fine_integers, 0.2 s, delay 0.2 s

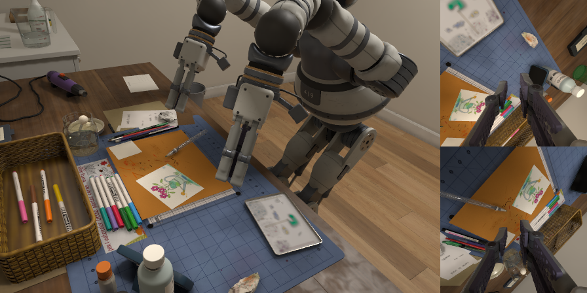R 558 25 143, 47 20 -86, 57 67 47, 21. L 590 320 159, 36 15 -92, 64 68 36, 21. Camera 844 672 497, -45 -70 -56, -86 51 6
55786,2475,14281,10117,25125,5287,2075,59026,32022,15850,10752,26178,4028,2052

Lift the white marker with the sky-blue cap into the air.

61118,2958,11728,12800,22018,6756,2076,63336,29557,12654,13744,23357,5297,2053
